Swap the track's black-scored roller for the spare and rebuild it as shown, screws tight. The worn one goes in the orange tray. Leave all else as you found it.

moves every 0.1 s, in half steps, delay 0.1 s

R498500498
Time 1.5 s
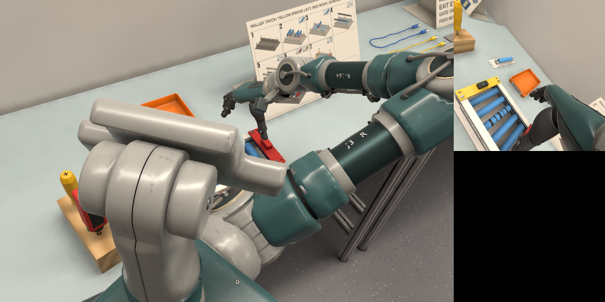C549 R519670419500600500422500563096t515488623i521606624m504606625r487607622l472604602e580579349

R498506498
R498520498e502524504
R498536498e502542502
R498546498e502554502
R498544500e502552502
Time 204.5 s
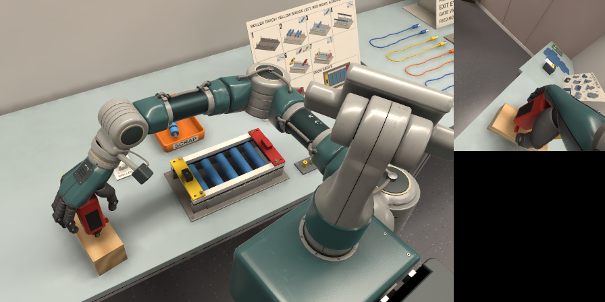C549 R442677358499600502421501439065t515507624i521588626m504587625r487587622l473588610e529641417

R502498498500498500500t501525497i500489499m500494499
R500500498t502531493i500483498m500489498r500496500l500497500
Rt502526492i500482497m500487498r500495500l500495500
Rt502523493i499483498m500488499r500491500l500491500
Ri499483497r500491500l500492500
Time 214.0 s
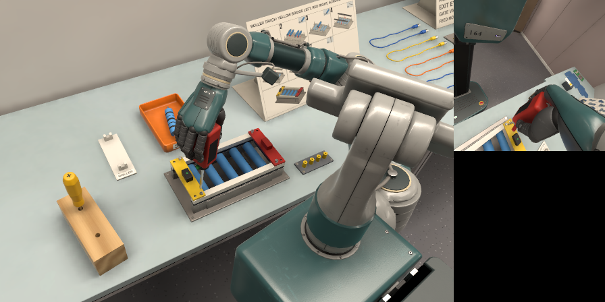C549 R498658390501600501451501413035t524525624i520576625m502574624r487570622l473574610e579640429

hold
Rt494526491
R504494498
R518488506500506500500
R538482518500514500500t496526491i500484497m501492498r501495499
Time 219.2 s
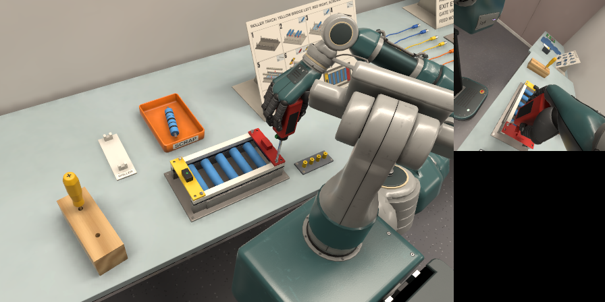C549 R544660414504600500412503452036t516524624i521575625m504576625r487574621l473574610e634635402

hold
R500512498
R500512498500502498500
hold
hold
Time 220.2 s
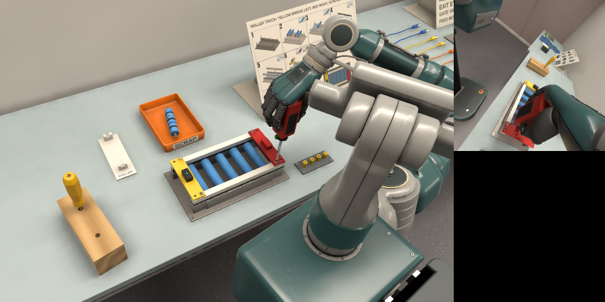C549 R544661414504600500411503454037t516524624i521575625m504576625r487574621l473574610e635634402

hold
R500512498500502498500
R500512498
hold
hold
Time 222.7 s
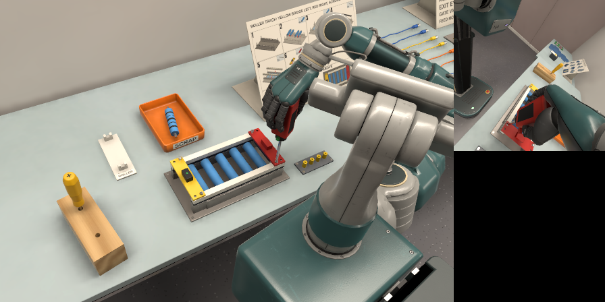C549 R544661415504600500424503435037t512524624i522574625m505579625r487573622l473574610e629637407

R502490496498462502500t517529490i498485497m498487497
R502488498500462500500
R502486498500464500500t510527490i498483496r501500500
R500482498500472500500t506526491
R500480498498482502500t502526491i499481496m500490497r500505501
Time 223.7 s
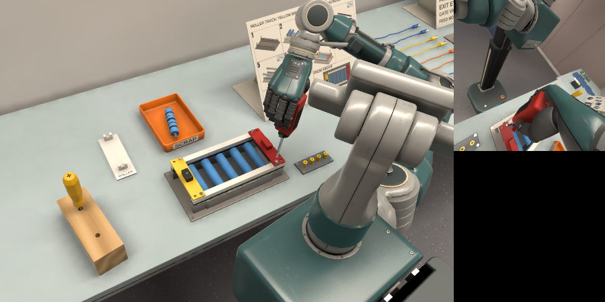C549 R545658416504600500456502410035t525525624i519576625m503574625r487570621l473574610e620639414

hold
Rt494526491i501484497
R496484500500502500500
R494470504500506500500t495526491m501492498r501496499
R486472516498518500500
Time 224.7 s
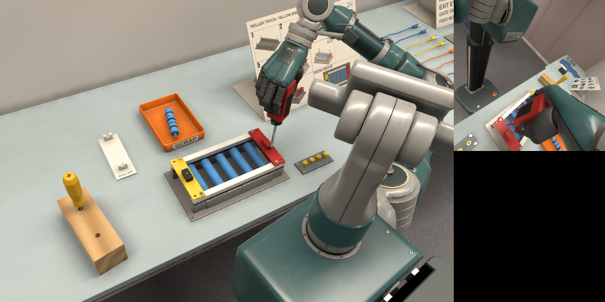C549 R539655425505600498433501426037t517524624i520575625m503576625r487573622l473574610e617639416

R474496536500540500500e498494502
R474498536500540500500t497527491i500486497e496500502
R476498536500540498500
R476496536498538498500
R476496536498536498500
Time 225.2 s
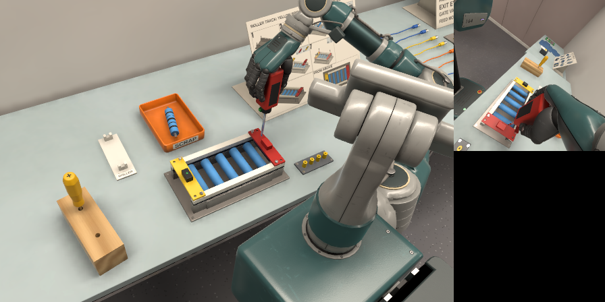C549 R533655434505600495412502453037t516524624i520575625m503576625r487573622l473574610e616638417

R476496534500536500500
R482506524502528500500
R488516514502518500500
R496516504500508500500t497527491
R498506500
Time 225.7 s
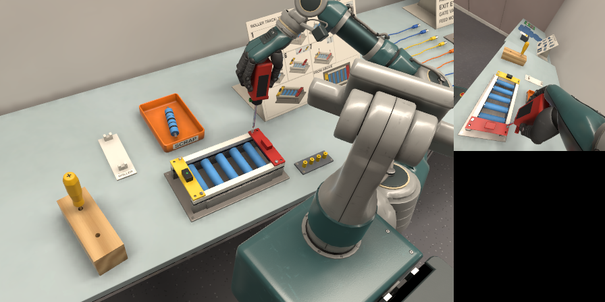C549 R528657442504600493403502475037t515524624i520575625m503576625r487574622l473574610e615639417

hold
hold
R500498494502500500500
R500498492504500500500
R502496492504500500500
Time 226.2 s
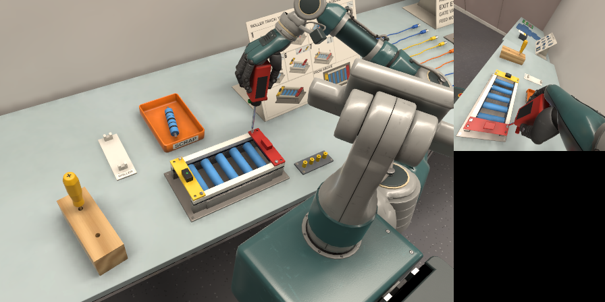C549 R528658441504600493403502476037t514524624i520574625m503576625r487574622l473574610e616639417

R502496494504500500500
R500496494504500500500
R500496492504500500500
R500496492504500500500
R500496494504500500500
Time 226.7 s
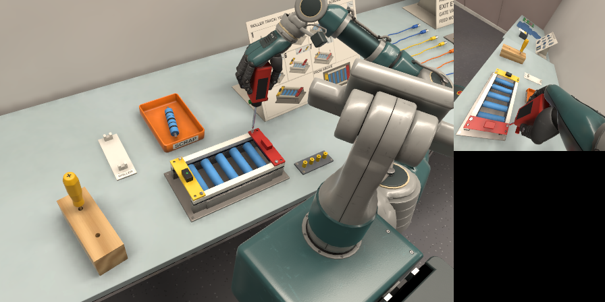C549 R529657441504600496403503476037t514524624i520574625m503576625r487574622l473574610e617639416

hold
hold
R500498496
R500502496
R500510494
R500518496
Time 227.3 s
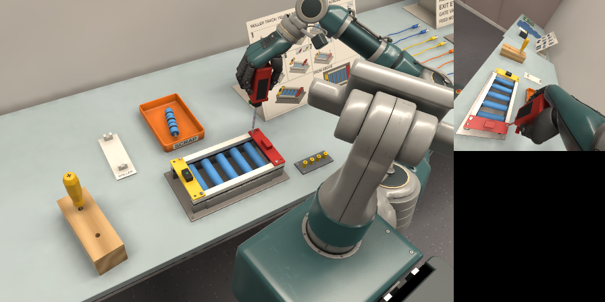C549 R529658440504600498403503476037t514524624i520574625m503576625r487574622l473574610e617639416

R502520496500502500500
R502518498
R502520498500502498500
R500518500
R500516500
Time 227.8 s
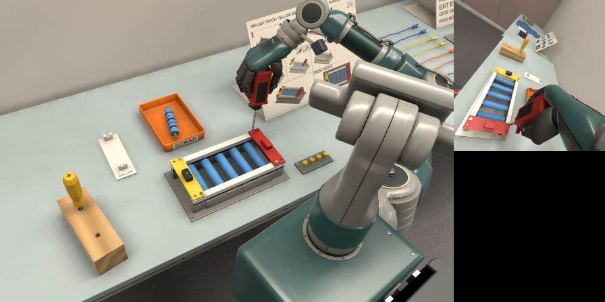C549 R529660440503600498403502477037t514524624i520574625m503576625r487574622l473574610e618639415

hold
R502516498500502498500
hold
hold
R500514498498502496500
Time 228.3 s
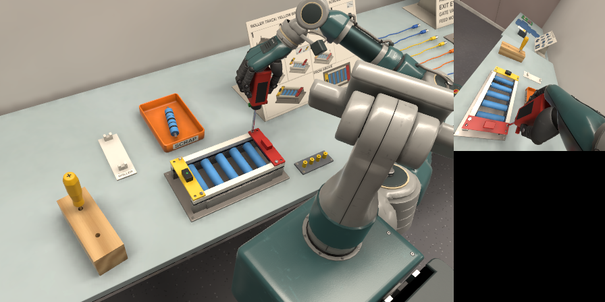C549 R529660440502600499403502478037t514524624i520574625m503576625r487574622l473574610e618639415

hold
hold
R502514496500502498500
R502516496
hold
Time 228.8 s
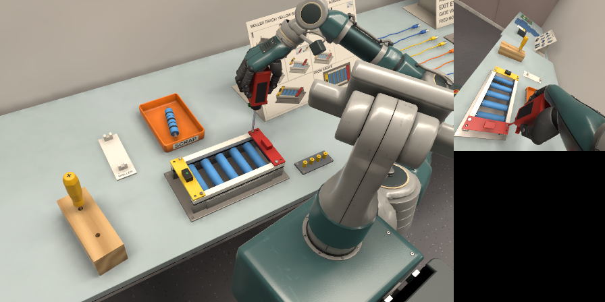C549 R528660440503600498402502479037t514524624i520574625m503576625r487574622l473574610e619639415

hold
R500514498498502498500
hold
hold
R502514496
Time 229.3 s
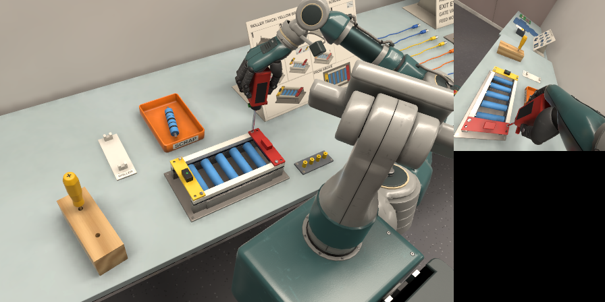C549 R528661440502600498402502480037t514524624i520574625m503576625r487574622l473574610e619639415

R502514496500502496500
hold
R500516498t500527491i501487498m501491498
hold
R502514498498502498500
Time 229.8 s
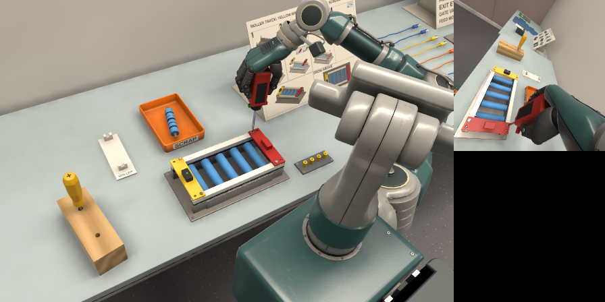C549 R528661440503600499402502481037t514524624i521574625m504576625r487574622l473574610e619639415

hold
R502514496
R500516496
R500516496500502496500
hold
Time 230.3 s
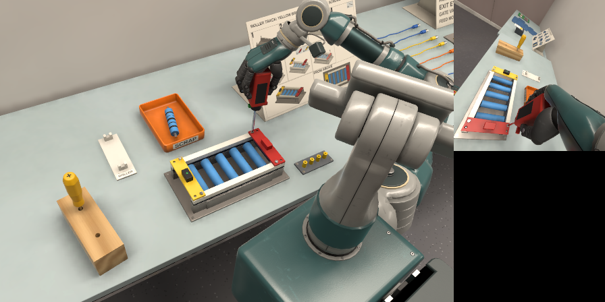C549 R528661440503600498402502482037t513523624i522574625m504576625r488574622l473574610e619639415

hold
Rt503527492i499488498
R502514498500502498500
Rt510526492m499487497r501493498
R498498498500500500500t515527492i498491498
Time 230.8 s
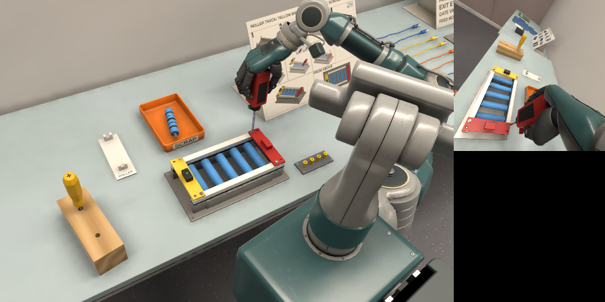C549 R529661440503600498402502482036t503524622i522571625m506579625r487574622l473574610e619639415

Rt520528492i498494498
Rt523529492
Rt524530491m497488497
hold
R500496498500496500500t526531491r500494499
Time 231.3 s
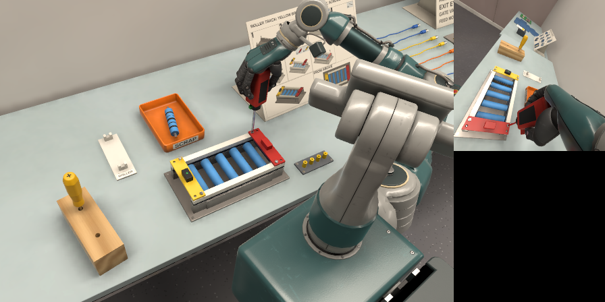C549 R529661440503600498402502479037t502523622i522570625m506578625r487573621l473574610e619640415

R502492498500482500500
R502492498500470502500t526531490i498493499m497487497
R502490498498464502500
R502490496498462502500i498490498
R502490496500462502500t519529490i498488497r501495499
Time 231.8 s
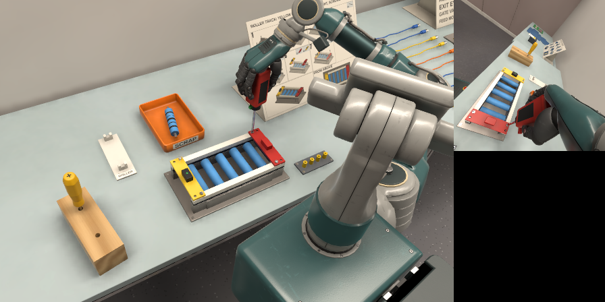C549 R529661441503600498410502456038t513524624i521574626m504579626r486571621l473574610e613641418

R502488496500462502500i498486497r501498499
R504488498500462502500t513528490m499488497r501501500
R502484498500464502500t509527490i499484496r500504500
R502480498500468502500t505527490m500490497
R500480498500478500500t501526491i500483496
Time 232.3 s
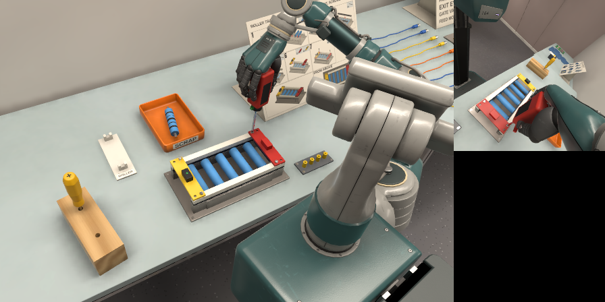C549 R529660441503600499430501428035t527525624i520576625m503574625r487568620l473574610e605642422

Rt495526492i501484497m501495499r501498500
R500498500t494526492r501498500
Rt494526491r501498500
R500496496500500500500
Rt495526491i500485497m501493498r500497500
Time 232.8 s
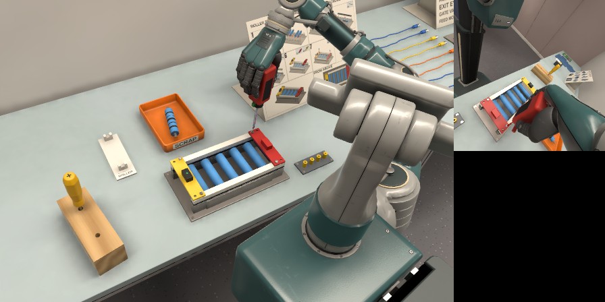C549 R530658442503600499435501424036t524525624i520575625m503574625r488570621l473574610e603642423

hold
R496496496t495526491
R486490490500502500500
R472484480500506500500t495526491r501497499e490494504
R448484468500512500500e480492508
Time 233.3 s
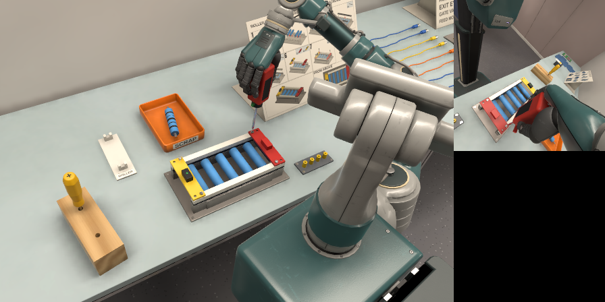C549 R528657441503600499435501424036t521524624i520575625m503575625r487571622l473574610e602641423

R428490458500516498500t495526491i501485497e472494510
R414496450498518498500
R410498448498520498500
R410498448498520500500
R412498448500520500500t497527491i500487497
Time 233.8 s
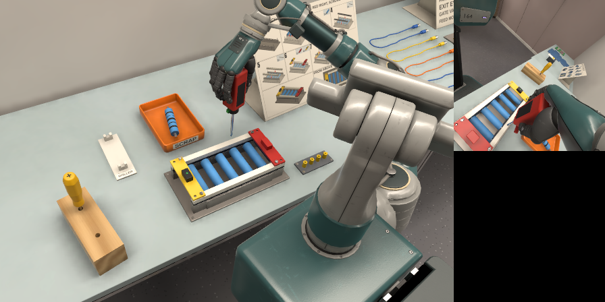C549 R509656430505600497424502435037t517524624i521575625m504576626r487573622l473574610e591641427

R412498446500520500500
R412496448500520500500
R414496450500520500500e444492508
R422498454500518500500
R444502466500514500500
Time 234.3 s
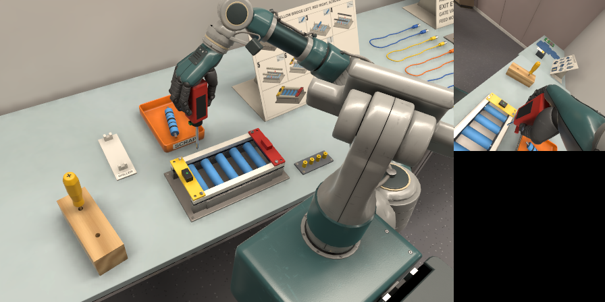C549 R487656418505600496414502449037t516524624i522574625m504576626r487573622l473574610e577640429

R464506478
R484504488500504502500
hold
R500498496t497527491
hold
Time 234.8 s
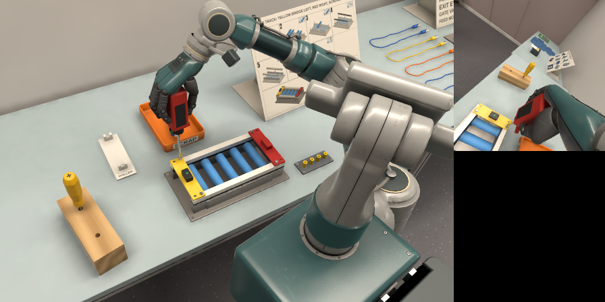C549 R481658415504600496412501453037t516524624i522574625m504576626r487573622l473574610e574641429

hold
R500496496
R500496496502500502500
R502496494504500502500
hold
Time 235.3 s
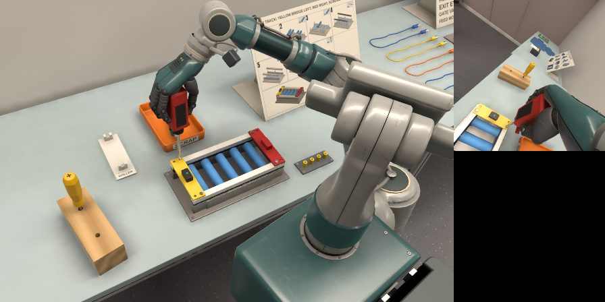C549 R481658414503600497412501453037t514524624i522574625m504577626r487574622l473574610e574641429

R502496494504500500500
R502496496
R502496496504500502500
R502496496
hold
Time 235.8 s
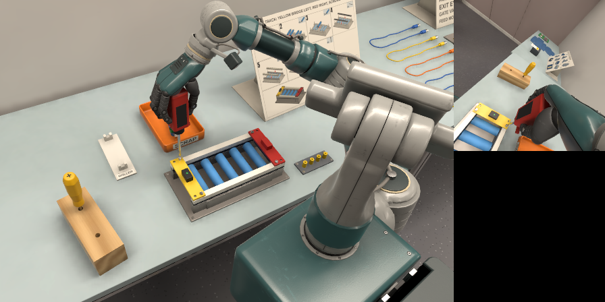C549 R481657414502600499412501453037t514524624i522574625m504577626r487574622l473574610e575640429

hold
hold
R500500494
R502506494
R502514494
R502520496500502500500
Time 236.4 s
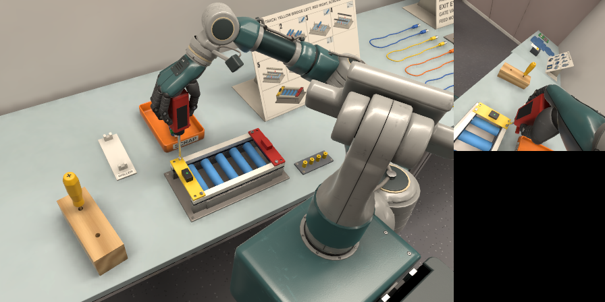C549 R482659414502600499412501453037t514524624i522574625m504577626r487574622l473574610e576641429

R500520496
R500520498t500527491i499488498m501490497r501493498
R500520498502502498500
hold
R500516500
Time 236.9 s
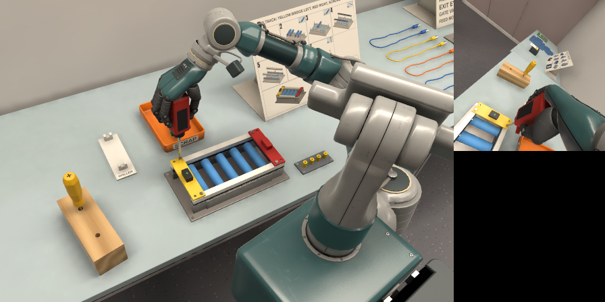C549 R482660413501600500411501455037t515524624i521574625m505576625r488574621l473574610e577642429

R500516500
R500516498
R500516496500502498500
hold
hold
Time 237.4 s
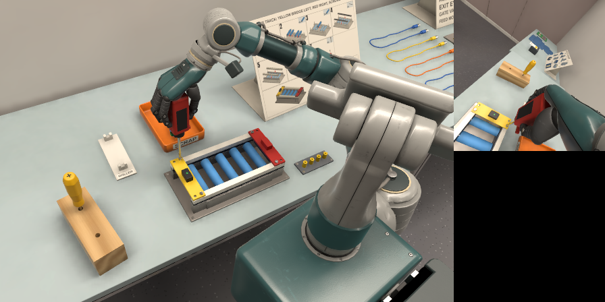C549 R481660413501600500410501456037t515524624i521574625m505576625r488574621l473574610e577642429

hold
R502514498500502498500
R502516498
hold
hold
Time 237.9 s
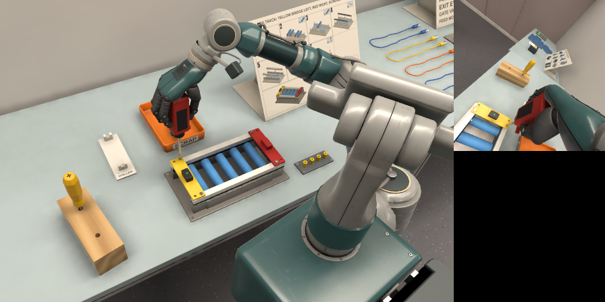C549 R482660413501600500410501457037t515524624i521574625m505576625r488574621l473574610e577642429

hold
R500516498500502498500
hold
hold
hold
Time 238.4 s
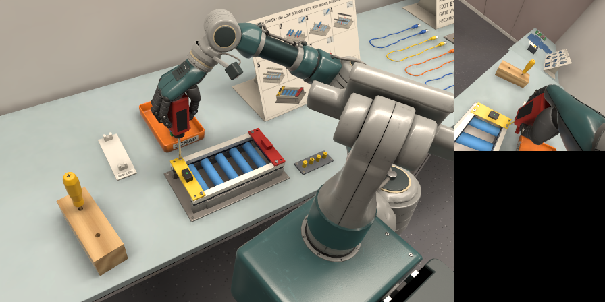C549 R481661413501600500410501457037t515524624i521574625m505576625r488574621l473574610e577642429

R500516498500502498500
hold
hold
R500516498500502498500
hold
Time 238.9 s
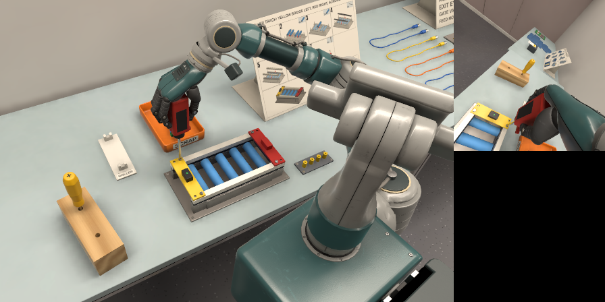C549 R481661413501600500409501458037t515524624i521574625m505576625r488574621l473574610e577642429

hold
hold
R502516498500502498500
Rt501527492m499490498r501494499
hold
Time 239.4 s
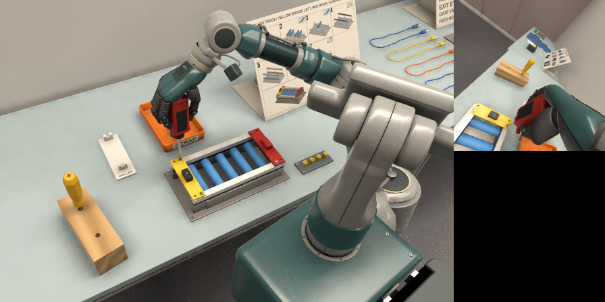C549 R481661413501600500409501459037t513523624i521574625m505577625r488575621l473574610e577643429

R500516498500502498500
Rt504527492i500489498r501493498
hold
R498498498500500500500t510527492i499491498m499488497
Rt515528492i499493499
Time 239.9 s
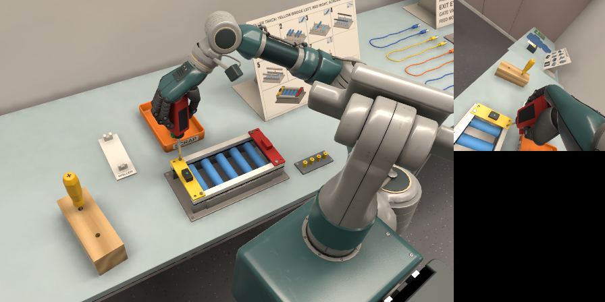C549 R482661413501600500409501458037t503523623i522571625m506578626r488575621l473574610e577643429

Rt519529492r500494499
Rt521529491i499495499
Rt522530491
R500498498500500500500
R500494498500484500500t524530491i498494499m497487497
R500492500500470502500
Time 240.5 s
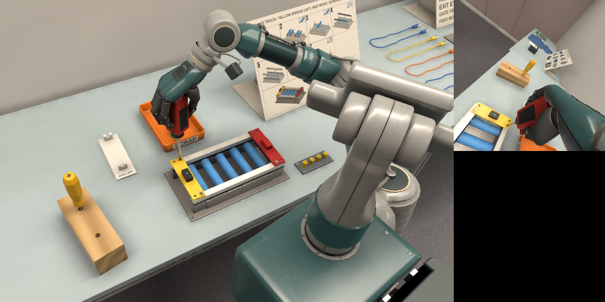C549 R481661413501600499411501454037t505523623i522572625m506579626r487573621l473574610e576643429

R502492498498464502500t523530490i498492498m498487496
R502490498498462502500
R502490496500462502500t517529490i499488498r501496499
R502488496500462502500t513528490
R502488498500460502500t509527491m499488497r500498500
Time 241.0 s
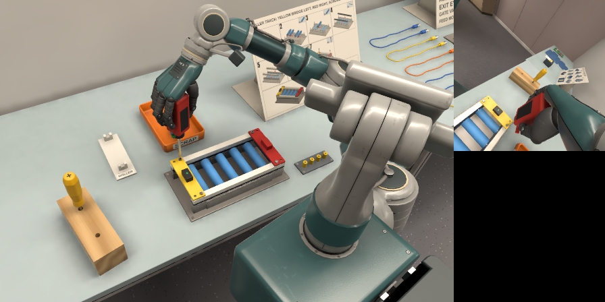C549 R482661415501600499432500427037t519524624i521575626m504577625r487568620l473574610e569644429

R502486498498464502500t505527491i499485497
R502482498498474502500t502526491m500490497r500503501e474486500
R500486498500486500500t498526491i499484496r500506501
hold
R498496498t497526491i500484497
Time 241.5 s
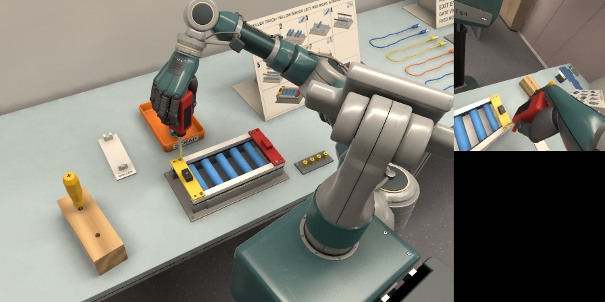C549 R482658415501600499451500413036t524525624i520576625m503575625r487566620l473574610e564642428

hold
Rt497525491r501502501
hold
Rt497526491
R500496496
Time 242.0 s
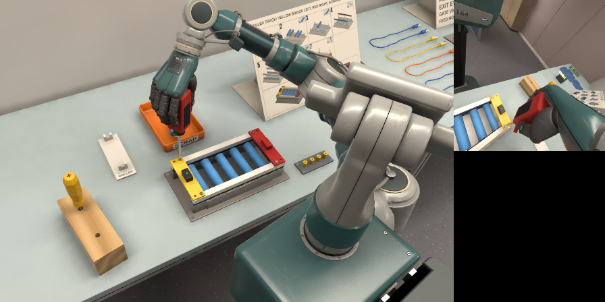C549 R482658415501600499451500413037t520524624i521575625m503576625r487567620l473574610e564642428

R496484490500502500500
R488466478
R468466452500508498500t498526491i499486497
R448482426500512498500
R436496410500516498500
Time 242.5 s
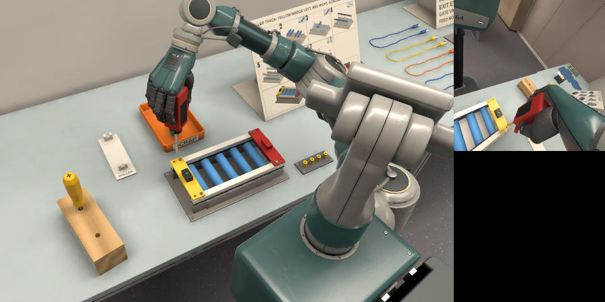C549 R478653409502600499447500415037t518524624i521575625m503577625r487568621l473574610e558640428

R434498406502516500500e450496490
R434498406502518500500e448490488
R434498404500518500500t498526492r501499500e446486486
R434498404500516500500
R434498404500516500500
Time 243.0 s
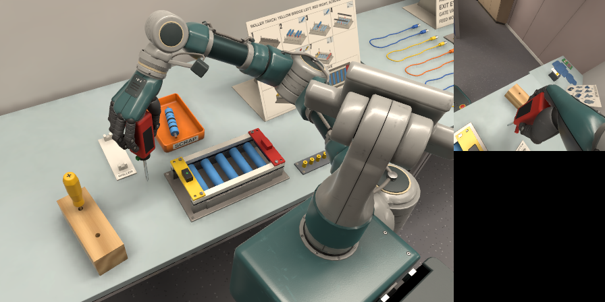C549 R461654386503600499436501423037t517524624i521575625m503577625r487569621l473574610e544637424

R434496404500516500500
R434498406500516500500
R436502410500516500500
R442508418500516500500e440484466
R462520444e464496478
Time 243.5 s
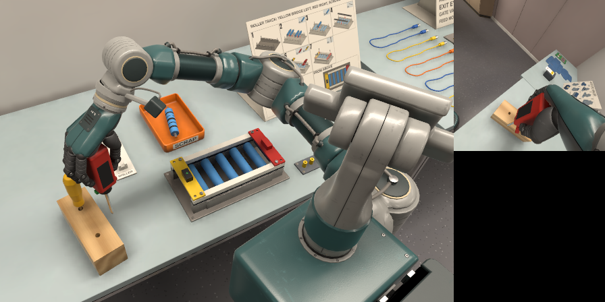C549 R445654363503600499426501433037t516524624i521575625m503577625r487569621l473574610e527633416

R482528472500506500500t499527491i500487498
R496528492
hold
hold
hold
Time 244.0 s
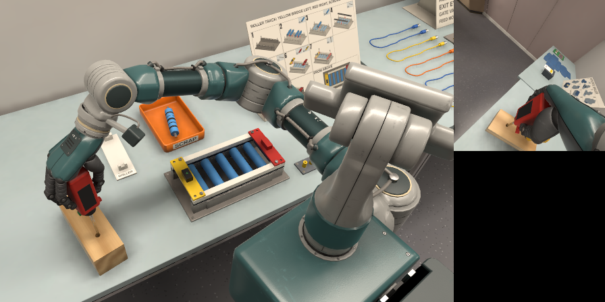C549 R441659358503600499423502436037t515524624i522575626m504577625r487569621l473574610e525635415

R502498498500502502500
R502498498500504502500
R502498498500506502500
R502498496500506502500
R500498496502508502500
